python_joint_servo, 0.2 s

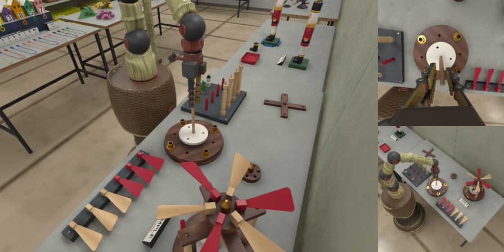R joints 26 -1 27 103 -1 51 -34, 464 -211 220, -1 -1 -100, 16 -99 1, 23. Torso joints 192. Base. Camera 814 -846 726, -38 65 -66, 87 48 -3
arm.servo_j([0.447, -0.021, 0.471, 1.795, -0.017, 0.893, -0.594])
arm.gripper.move(0.023)
torso.move(0.192)
base.move(0.000, 0.000, 0.000)

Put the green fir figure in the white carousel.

arm.servo_j([0.447, -0.032, 0.454, 1.789, -0.016, 0.927, -0.595])
